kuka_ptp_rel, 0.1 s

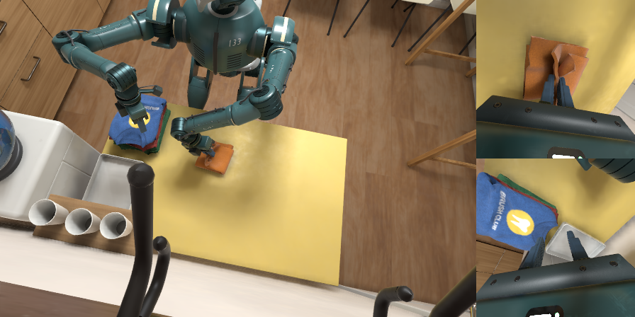R joints 99 48 -74 111 -85 105 -72, 436 -199 972, 18 0 -98, 70 71 12, 44. L joints 107 -2 -121 85 107 -88 73, 429 38 799, 0 46 -89, 9 89 45, 8. Torso joints 261. Base. Camera 776 159 1796, -33 -1 -94, -19 98 6

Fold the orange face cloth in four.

R: PTP_REL {A1 -0.02, A2 0.06, A3 0.01, A4 0.00, A5 0.00, A6 -0.03, A7 -0.05}
L: PTP_REL {A1 -0.23, A2 -0.44, A3 -0.07, A4 -0.57, A5 0.20, A6 -0.45, A7 -0.18}
L: GRIP(5.7)
